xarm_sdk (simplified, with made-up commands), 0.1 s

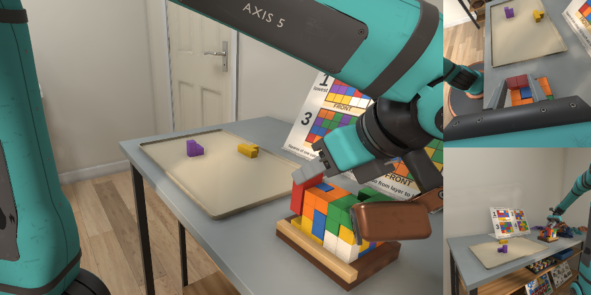R 379 -282 123, 19 70 -69, 97 -26 0, 43. Camera -19 -463 321, 68 64 -35, 68 -73 0
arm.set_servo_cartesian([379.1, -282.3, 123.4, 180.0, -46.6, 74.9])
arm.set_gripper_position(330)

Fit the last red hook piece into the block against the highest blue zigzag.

arm.set_servo_cartesian([380.0, -283.3, 116.1, 180.0, -46.5, 74.8])
arm.set_gripper_position(253)
